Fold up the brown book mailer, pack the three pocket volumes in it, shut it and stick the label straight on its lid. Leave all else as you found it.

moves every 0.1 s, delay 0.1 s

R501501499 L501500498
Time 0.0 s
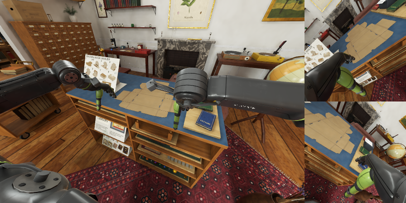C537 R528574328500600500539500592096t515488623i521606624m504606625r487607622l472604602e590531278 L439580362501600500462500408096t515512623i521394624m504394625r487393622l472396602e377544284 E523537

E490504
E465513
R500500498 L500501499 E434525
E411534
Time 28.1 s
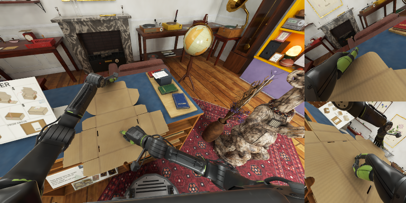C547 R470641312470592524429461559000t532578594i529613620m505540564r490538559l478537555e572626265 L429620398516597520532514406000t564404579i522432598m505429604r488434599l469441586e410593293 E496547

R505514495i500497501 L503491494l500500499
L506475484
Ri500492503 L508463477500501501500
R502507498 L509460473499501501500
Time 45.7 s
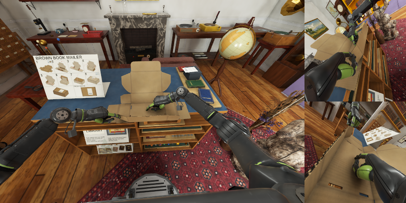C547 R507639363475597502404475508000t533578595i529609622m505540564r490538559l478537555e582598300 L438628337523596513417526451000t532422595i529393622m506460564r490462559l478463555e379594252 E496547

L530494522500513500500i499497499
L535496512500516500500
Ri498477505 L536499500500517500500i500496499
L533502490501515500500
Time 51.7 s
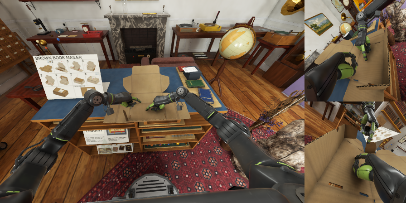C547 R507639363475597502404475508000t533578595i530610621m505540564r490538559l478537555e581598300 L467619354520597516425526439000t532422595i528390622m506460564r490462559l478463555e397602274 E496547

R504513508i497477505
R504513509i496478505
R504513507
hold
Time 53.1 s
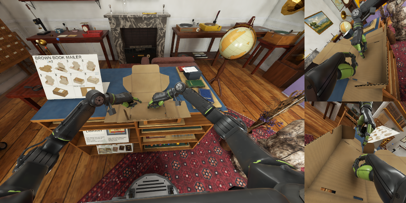C547 R506631366478598502403478507000t533578595i522591626m505540564r490538559l478537555e580592304 L470623354515598514427520435000t532422595i528390622m506460564r490462559l478463555e402604277 E496547

R518456504500505499500i506516496 L512535500497495503500
R531472510500510500500i506515496 L503532498
R542488514500514500500 L499525498
R549497517500516500500 L498518498
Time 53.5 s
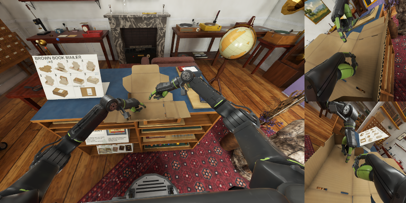C547 R516615369479598504404479518000t533578595i528608622m505540564r490538559l478537555e589586303 L474636355510599510431514429000t532422595i528390622m506460564r490462559l478463555e405608275 E496547

R550499518500516500500 L498515497500500501500
R550500518499516500500 L498515497
R549500519499516500500
R550501519500516500500e518491491 Li500506502
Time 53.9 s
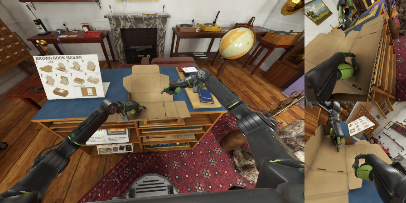C547 R537614378481598508411479540000t533578595i528609622m505540564r490538559l478537555e598584299 L474638355512598512431518430000t532422595i529386620m506460564r490462559l478463555e405609274 E496547

R546501518500515500500
R529500511500509500500
R510501504
hold
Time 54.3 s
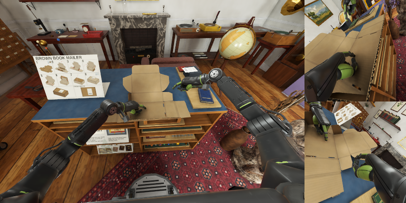C547 R552614383482598511419479555000t533578595i528609622m505540564r490538559l478537555e602582296 L473639355513598513431518430000t532422595i529386619m506460564r490462559l478463555e404609274 E496547

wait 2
Li499507503
hold
Li499508504
hold
L500511498i499510504
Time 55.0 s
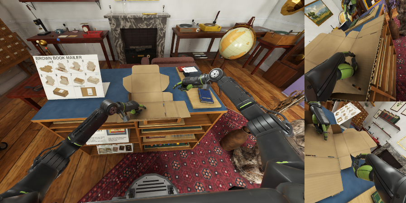C547 R553614383482598512419479555000t533578595i528609622m505540564r490538559l478537555e602582296 L474638355513598513431518430000t532422595i529387620m506460564r490462559l478463555e404609274 E496547

R500501501 Li499512505
Li499512505
R500508511 Li499512505
R500520529 Li499510504
R497528533
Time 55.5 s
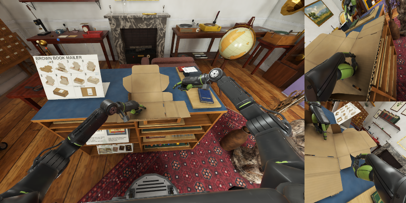C547 R553616387482598511419479555000t533578595i528609622m505540564r490538559l478537555e596583301 L474638356513598513431519430000t532422595i529388621m506460564r490462559l478463555e404609274 E496547

R495531521
R494530508 Li499510503
R494530501
R495522494501499499500
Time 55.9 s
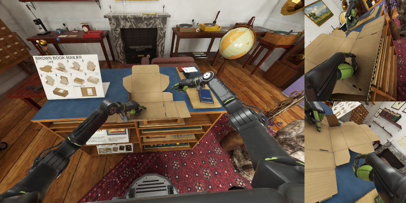C547 R551628394482598511419479555000t533578595i528609622m505540564r490538559l478537555e587586305 L474638355514598513431519430000t532422595i529388621m506460564r490462559l478463555e405609274 E496547

R496510485501496499500 Li499511503
R498497478500492500500 Li499512503
R500489474500489501500 Li499513503
R499489472500488500500e519497489
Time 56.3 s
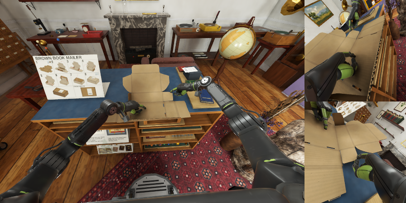C547 R549630388481598511415479548000t533578595i525612621m505540564r490538559l478537555e592588300 L474638355513598513431519430000t532422595i529389620m506460564r490462559l478463555e404609274 E496547

R495492471499490499500i503497501e519497488
R491496470499493499500i503497501 Li499511504
R488496470i504498501
R485497473
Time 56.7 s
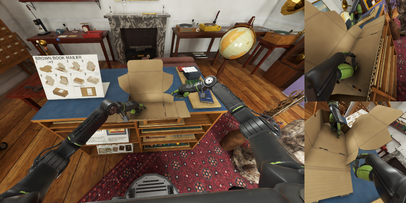C547 R547626376481598509410479538000t533578595i527609621m505540564r490538559l478537555e600588294 L474638355513598513431519430000t532422595i529389620m506460564r490462559l478463555e404609274 E496547

R480499478499501500500 Li498514505
R474501484499502500500
R471503489500503500500i502501499
R470503496500503500500i501501499 Li499515505
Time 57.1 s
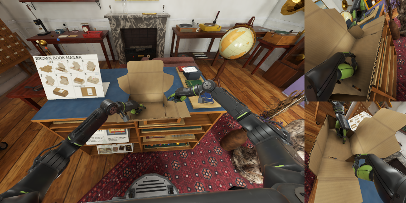C547 R538626368481598509411479540000t533578595i530608622m505540564r490538559l478537555e602590291 L474638355513598513431519430000t532422595i529389621m506460564r490462559l478463555e404609274 E496547

R471503503i501502499
R484498507i500503499
R507491505500498500500
R523487506500496500500i499502499
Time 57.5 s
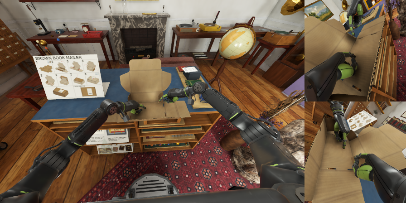C547 R530625369481598509412479542000t533578595i530609621m505540564r490538559l478537555e599590294 L474638355514598513431519430000t532422595i529389621m506460564r490462559l478463555e405609274 E496547

R526487511501495500500i499502499 Li498515504
R523488518500495500500
R520489523500495500500i499500500
R511487518503493500500 Li499515504
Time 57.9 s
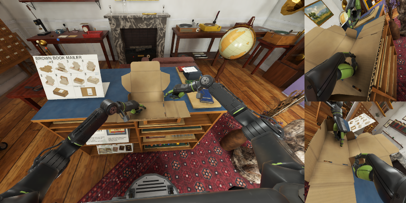C547 R540619375481598508409479536000t533578595i529611621m505540564r490538559l478537555e597586298 L474638356513598513431519430000t532422595i528390621m506460564r490462559l478463555e404609274 E496547

R499484505508489498500
R490481496511486497500
R487480493512485497500e501491504
R486480493512485498500e501491504
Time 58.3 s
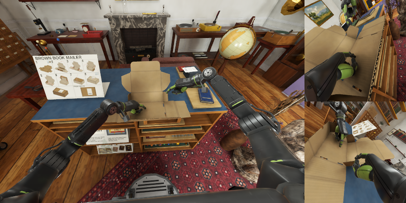C547 R539612377481597516404478517000t533578595i529610621m505540564r490538559l478537555e596583300 L474638355514598513431519430000t532422595i529390621m506460564r490462559l478463555e404609274 E496547

R487481494512485498500
R487481494512485498500
R487481494512485498500
R489486495509489499500
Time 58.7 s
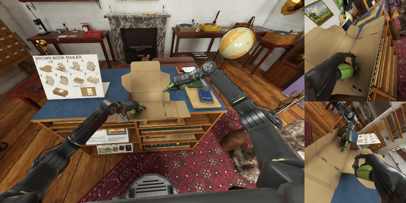C547 R534603375479594529402481491000t533578595i529610621m505540564r490538559l478537555e596581302 L474638355514598513432519430000t532422595i529390621m506460564r490462559l478463555e405609274 E496547

R495494497505495499500
hold
R500501500500500500500 Li498516505
hold
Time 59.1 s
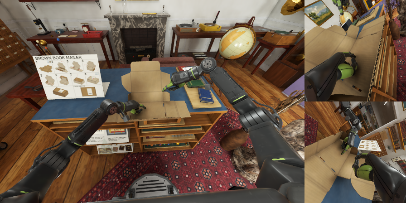C547 R532600374478592533403483483000t533578595i529610621m505540564r490538559l478537555e596580302 L474638355514598513431519430000t532422595i529390621m506460564r490462559l478463555e405609274 E496547

Rt500499502
R500501500t499485515i496499501m500500502
Rt494456530i491497502m501501505r500500502l500500501
Rt489429528i489496503m501502507r500501503l500501502
